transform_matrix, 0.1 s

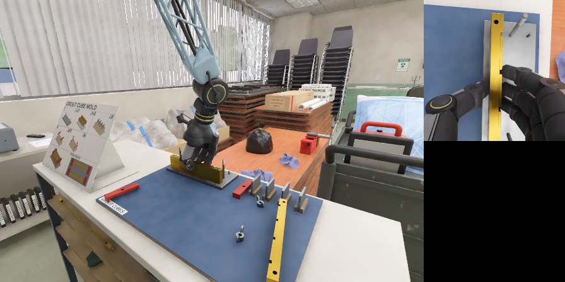R 741 170 927, 2 35 -94, 98 16 8, 12, tips 0 -18 175, 30 18 178, 0 18 178, -30 17 178. Camera 338 -356 1220, 65 70 -31, 73 -68 -2
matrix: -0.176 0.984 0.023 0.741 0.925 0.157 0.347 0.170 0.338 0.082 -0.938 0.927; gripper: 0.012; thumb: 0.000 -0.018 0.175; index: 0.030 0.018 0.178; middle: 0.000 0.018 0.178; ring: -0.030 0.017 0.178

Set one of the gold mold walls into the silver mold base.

matrix: -0.177 0.984 0.024 0.741 0.925 0.158 0.347 0.170 0.337 0.084 -0.938 0.928; gripper: 0.000; thumb: 0.000 -0.001 0.169; index: 0.030 0.009 0.175; middle: 0.000 0.009 0.174; ring: -0.030 0.008 0.174
